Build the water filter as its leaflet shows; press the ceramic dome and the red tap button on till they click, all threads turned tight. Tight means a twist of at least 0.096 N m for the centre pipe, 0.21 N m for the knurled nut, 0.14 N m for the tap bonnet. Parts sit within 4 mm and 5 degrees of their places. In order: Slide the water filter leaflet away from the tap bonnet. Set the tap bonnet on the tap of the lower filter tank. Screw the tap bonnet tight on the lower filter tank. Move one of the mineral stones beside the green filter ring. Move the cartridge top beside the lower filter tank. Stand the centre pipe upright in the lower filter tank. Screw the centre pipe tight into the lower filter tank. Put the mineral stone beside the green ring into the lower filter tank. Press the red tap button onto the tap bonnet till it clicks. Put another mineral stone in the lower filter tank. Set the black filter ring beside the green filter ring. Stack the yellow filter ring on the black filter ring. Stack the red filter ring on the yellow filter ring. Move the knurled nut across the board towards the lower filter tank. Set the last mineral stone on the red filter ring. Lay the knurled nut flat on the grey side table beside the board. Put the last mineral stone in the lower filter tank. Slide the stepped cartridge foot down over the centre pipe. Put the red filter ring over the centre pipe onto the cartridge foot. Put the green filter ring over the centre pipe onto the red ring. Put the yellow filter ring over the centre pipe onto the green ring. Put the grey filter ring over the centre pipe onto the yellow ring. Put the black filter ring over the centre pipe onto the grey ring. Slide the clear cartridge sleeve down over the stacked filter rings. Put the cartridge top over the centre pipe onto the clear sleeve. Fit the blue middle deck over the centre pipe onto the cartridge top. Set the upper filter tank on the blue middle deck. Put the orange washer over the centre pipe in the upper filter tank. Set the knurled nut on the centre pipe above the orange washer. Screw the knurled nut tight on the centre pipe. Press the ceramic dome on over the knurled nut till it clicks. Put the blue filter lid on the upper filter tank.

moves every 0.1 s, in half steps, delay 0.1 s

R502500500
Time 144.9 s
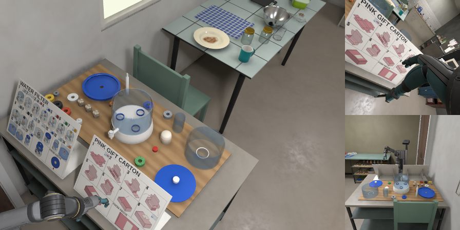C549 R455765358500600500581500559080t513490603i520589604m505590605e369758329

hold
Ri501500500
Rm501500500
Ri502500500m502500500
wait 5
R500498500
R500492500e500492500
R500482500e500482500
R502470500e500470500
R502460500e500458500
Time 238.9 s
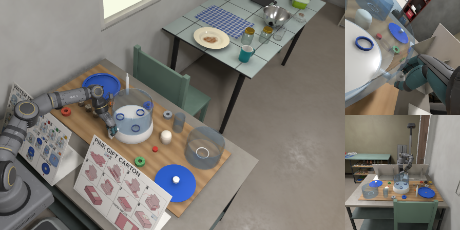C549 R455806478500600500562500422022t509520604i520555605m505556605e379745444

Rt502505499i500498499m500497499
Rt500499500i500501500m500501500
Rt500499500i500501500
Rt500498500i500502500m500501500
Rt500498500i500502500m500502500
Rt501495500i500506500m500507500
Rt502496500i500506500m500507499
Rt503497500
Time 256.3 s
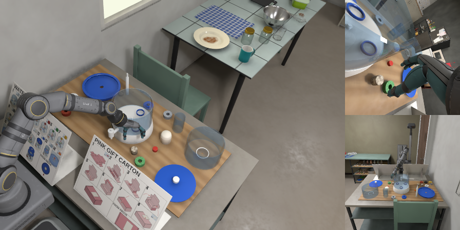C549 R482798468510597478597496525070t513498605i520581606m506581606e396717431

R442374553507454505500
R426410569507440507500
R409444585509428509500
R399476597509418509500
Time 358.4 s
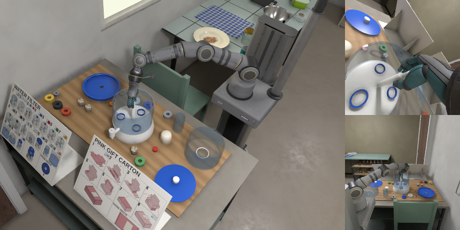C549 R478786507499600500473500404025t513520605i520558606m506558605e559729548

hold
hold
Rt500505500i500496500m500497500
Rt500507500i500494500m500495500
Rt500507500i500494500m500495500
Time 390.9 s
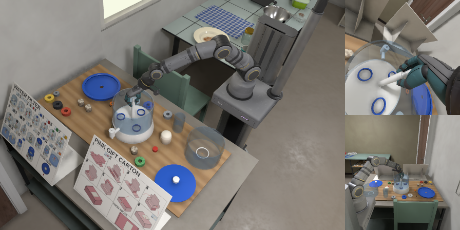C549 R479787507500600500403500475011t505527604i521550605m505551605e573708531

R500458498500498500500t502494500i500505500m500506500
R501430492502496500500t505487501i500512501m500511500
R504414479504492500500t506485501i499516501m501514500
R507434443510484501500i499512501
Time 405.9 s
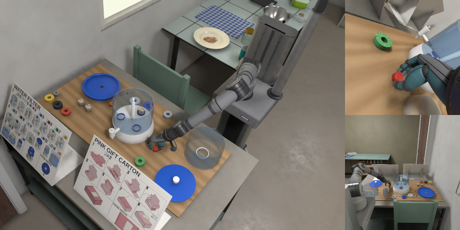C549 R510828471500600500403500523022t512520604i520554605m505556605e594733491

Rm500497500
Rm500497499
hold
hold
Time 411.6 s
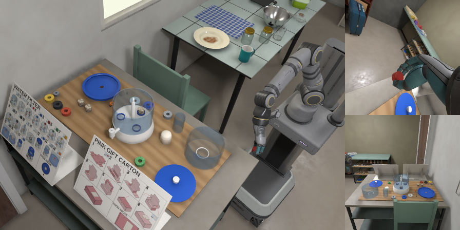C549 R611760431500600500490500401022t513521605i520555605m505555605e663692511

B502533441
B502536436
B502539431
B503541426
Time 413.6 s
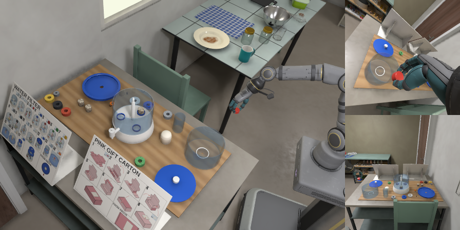C549 R600760487500600499405500467022t513521605i520555605m505555605e694692474

B502535436
B502533441
B502530447
Rt500509498i499494499m500497499 B501526453
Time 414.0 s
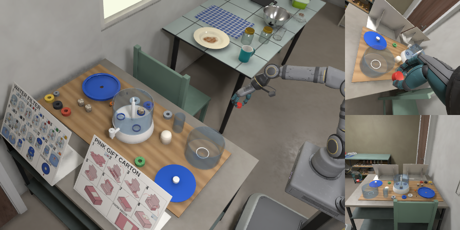C549 R604760496500600499401500485022t513521605i520555605m505555605e695692466

B501522460
B501519466
B501515473
B500511480
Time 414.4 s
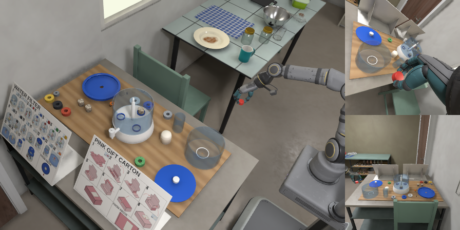C549 R607760500500600500400500496022t512521604i520555606m505556605e694692460

B500507487
hold
B500503499
B500508500
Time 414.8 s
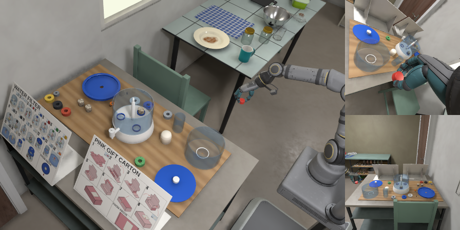C549 R608760502500600500400500499022t512521604i520555606m505556605e694692458

B500515500
B500521500
B500527500
B500533500
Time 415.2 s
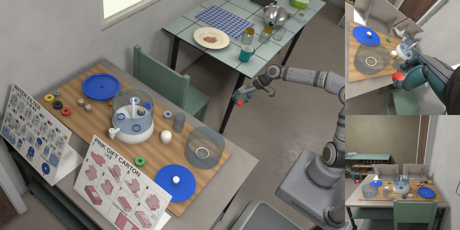C549 R604760497500600499400500499022t512521604i520555606m505556605e690692454

B500539500
Rt502509499 B500545500
B500550500
B500554500
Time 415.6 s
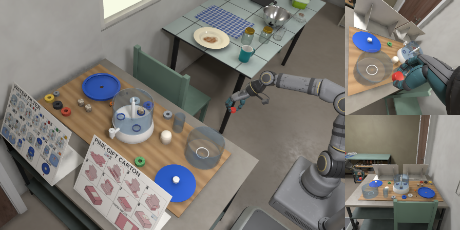C549 R594760484500600499400500499022t513520605i520555606m505555605e680692442

B500559500
B500563500
B500567500
B500570499
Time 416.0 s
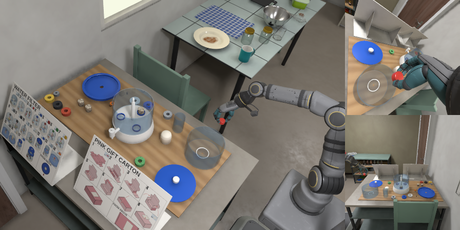C549 R578760465500600500400500499022t513520605i520555606m506555605e665692424

B500573499
B500575500
B500576500
B500578500
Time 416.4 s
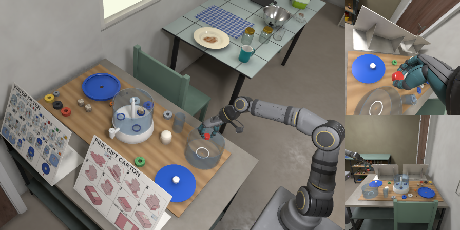C549 R559760442500600500400500499022t513520605i520555606m506555605e646692401

B500578500
B500578500
B500578499
B500577499
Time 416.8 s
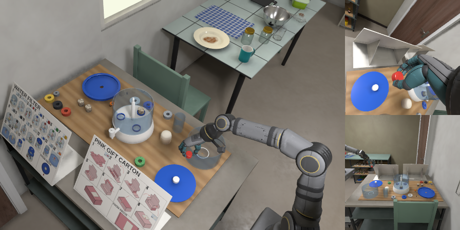C549 R538760418500600500400500499022t513520605i520555606m506555605e626692377

B500575500
B500573500
B500571500
B500567500
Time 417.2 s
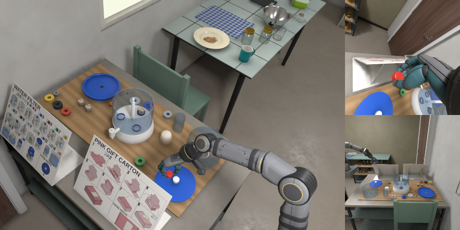C549 R519760394500600500400500499022t513520605i520555606m506555605e606692353

B500563500
B500560500
B500556500
B500551500
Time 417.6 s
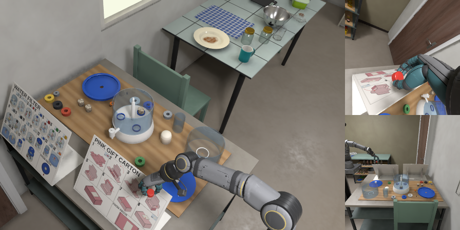C549 R504760376500600500400500499022t513520605i520555606m506555605e589692333

B500545500
B500539500
B500534500
B500528500
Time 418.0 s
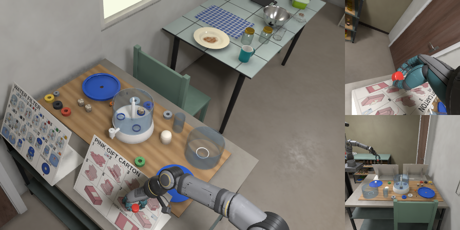C549 R490760360500600500400500499022t513521605i520555606m506555605e577692318

B500522500
B500515500
B500509499
hold
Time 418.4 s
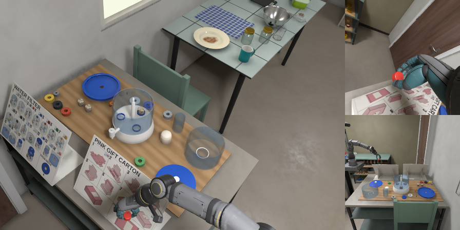C549 R485760354500600500400500499022t513521605i520555606m506555605e571692311

B500503495
B500506489
B500511481
B500515473
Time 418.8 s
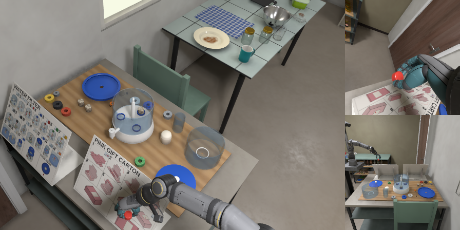C549 R486760355500600499400500502022t513521605i520555606m506555605e570692309

B501519466
B501523460
B501527454
B501530447
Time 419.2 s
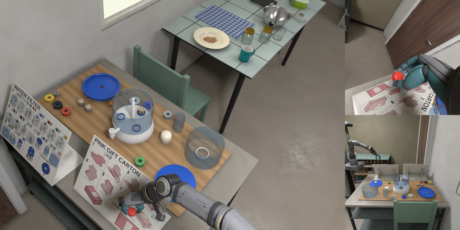C549 R490760359500600499401500512022t513521605i520555606m506555605e569692305

B502533441
B502536436
B502539431
B503541426
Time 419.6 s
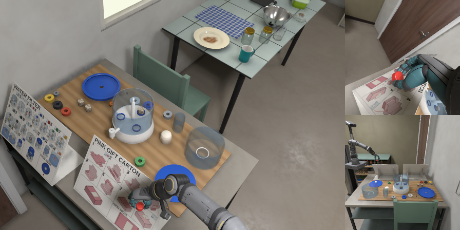C549 R497760364500600500404500528022t513521605i520555606m506555605e566692298

B503543422
B504546419
B504548416
B504549414
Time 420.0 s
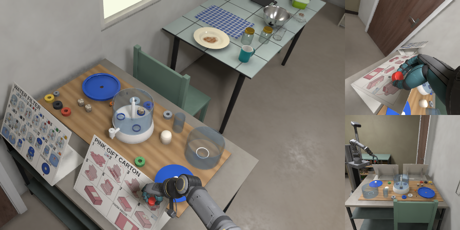C549 R507760369499600500413500549022t513521605i520555606m506555605e560692290

B504549412
B504550411
B504550410
B504550410
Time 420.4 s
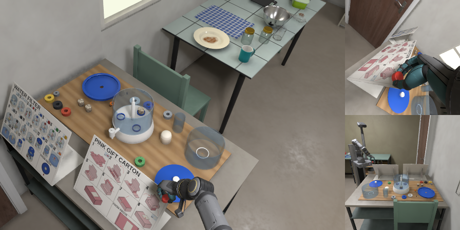C549 R520760372499600500428500569022t513521605i520555606m506555605e551692282

B504550411
B504549412
B504548414
B504547417
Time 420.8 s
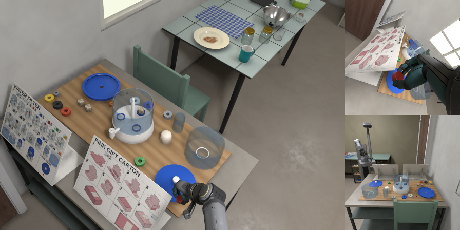C549 R533760372499600500448500585022t513521605i520555606m506555605e541692277

B503545420
B503543423
B503541427
B502538432
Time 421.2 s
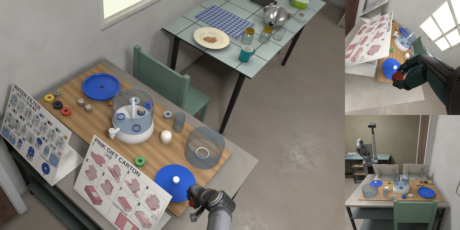C549 R544760369499600500468500595022t513521605i520555606m506555605e530692275

B502535437
B502532443
B502529449
B501526455
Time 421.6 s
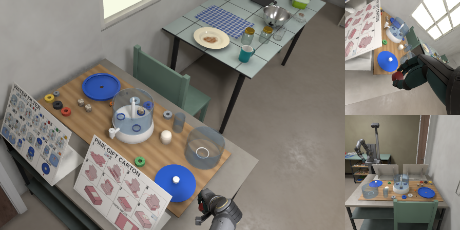C549 R552760365500600500485500599022t513521605i520555606m506555605e522692275

R502500500 B500522461
B500518468
B500514475
B500510482
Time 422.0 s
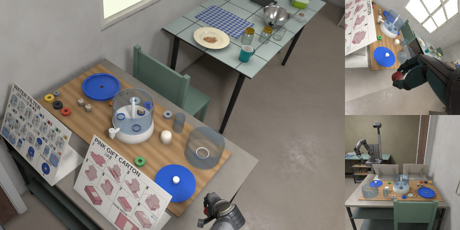C549 R557760362500600500496500600022t513521605i520555606m506555605e516692275

B500505490
hold
hold
hold
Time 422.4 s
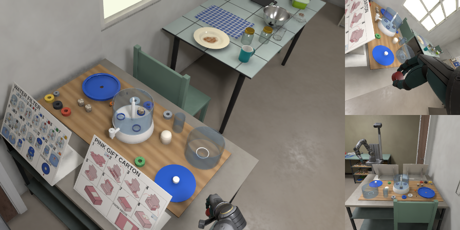C549 R558760361500600500499500600022t513521605i520555606m506555605e515692276

hold
hold
Rt502509498m500498500 B500503500
B501509500
B501516500
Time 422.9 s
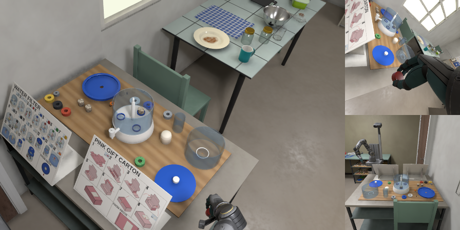C549 R558760361499600500499500600022t513521605i520555606m506556605e515692276

B502524500
B502532501
B503539501
B503545501
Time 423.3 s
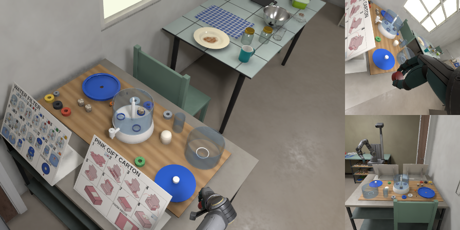C549 R550760369499600500498500600022t514521605i521555606m506556606e508692282

B504551501
B505557501
B505562501
B505566501
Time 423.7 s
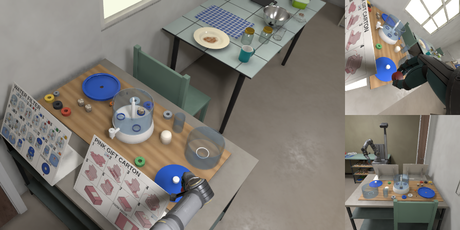C549 R534760384499600500498500600022t514521605i521555606m506556605e493692296

B505570501
B505573501
B506575501
Rt500509498 B506576501
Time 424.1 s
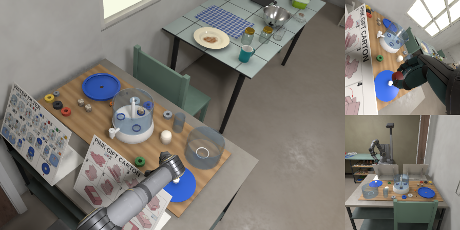C549 R515760402499600500498500600022t514521605i521555606m506556605e472692316

B506576501
B505576502
B505575502
B505573501
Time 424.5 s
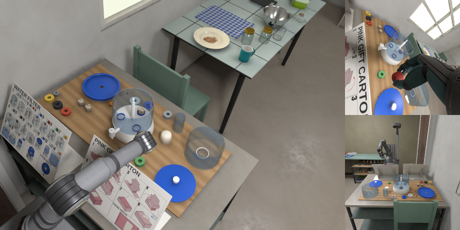C549 R489760426500600500497500600022t513521605i521555606m506556606e450692337

B506570501
B505566501
B505562501
B504557501
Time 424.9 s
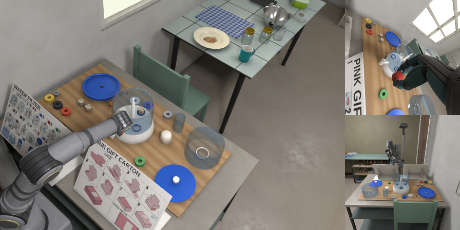C549 R468760446500600500497500600022t513521605i521555606m506556606e428692358

B504552501
B503546501
B503540501
B503533501
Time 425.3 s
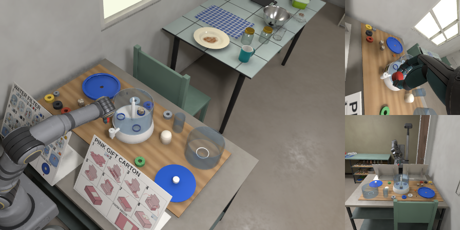C549 R452760460500600500497500600022t513521605i521555606m506556606e412692372

B502525500
B501518500
B501510500
hold
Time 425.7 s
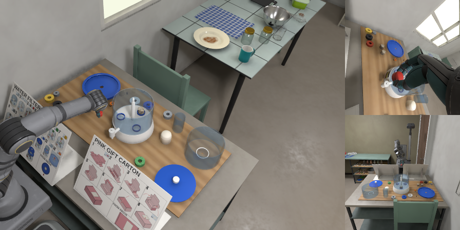C549 R445760467500600500497500600022t513521605i521555606m506556606e404692380

hold
hold
hold
hold
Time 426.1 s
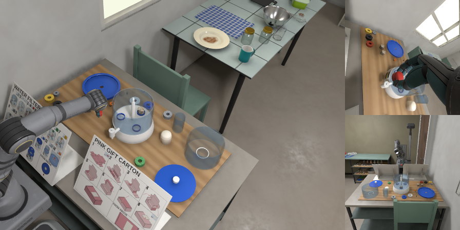C549 R445760467500600500497500600022t513521605i521555606m506556606e403692381

hold
hold
B505500500
Rt502509498m500497499 B511500500
B513500500
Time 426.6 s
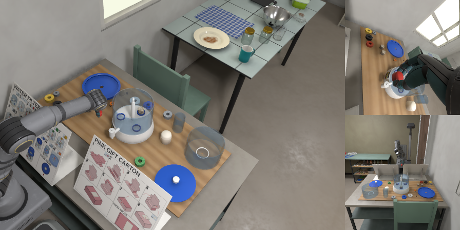C549 R445760467500600500497500600022t513521605i521555606m506556606e404692381

hold
hold
hold
R502504500500512500500 B500500500
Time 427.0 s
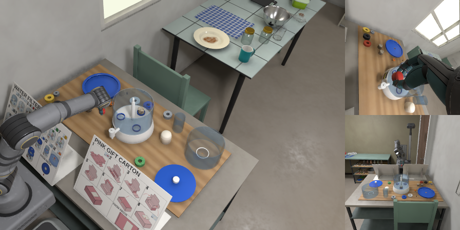C549 R447760470499600500497500600022t513521605i521555606m506556605e406692384

R507514505500526500500
R509524509500546500500
R511532511498562498500
R514540512498576498500
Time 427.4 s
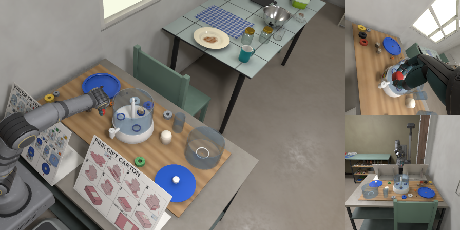C549 R448761471499600500507500600022t513521605i521555606m506556605e404691385

R514544514498586498500
R516546514500590498500
R516544516500592498500
R516544516500592498500
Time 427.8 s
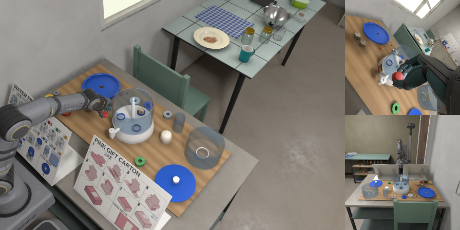C549 R450768472499600498548502588022t513521605i521555606m506556605e398690391

R516544516500592496500
R518542516500592496500
R520544516497594494500
R520548516498594496500
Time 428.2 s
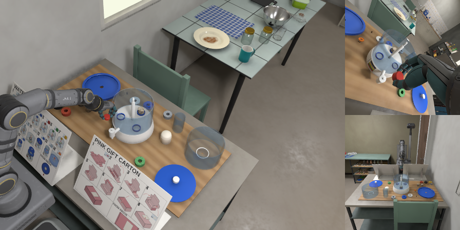C549 R452776475498600498584502555022t513521605i521555606m506556605e392691402

R518556516498588496500
R514572512498566496500
R509586505500542498500
R504582502
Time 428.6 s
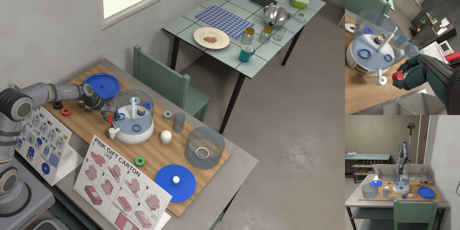C549 R455784477499600498599502511021t514521605i520554606m506556606e391699416

R502568500
R500544498500502500500
hold
hold
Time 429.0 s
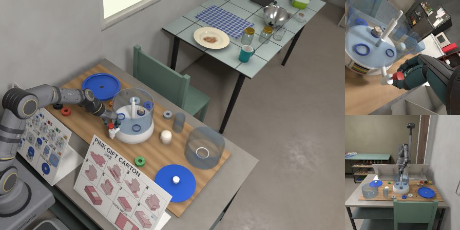C549 R455796478499600498600501502021t514521605i520554606m506556606e392704422

hold
R502500500
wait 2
R502504504498500496500
R503508508495500495500
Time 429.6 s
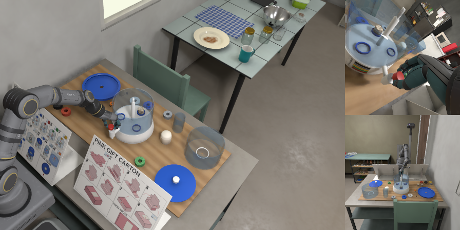C549 R455797478499600498600501502021t514521605i520554606m506556606e392705423

R503510508493500495500
R503506506
hold
hold
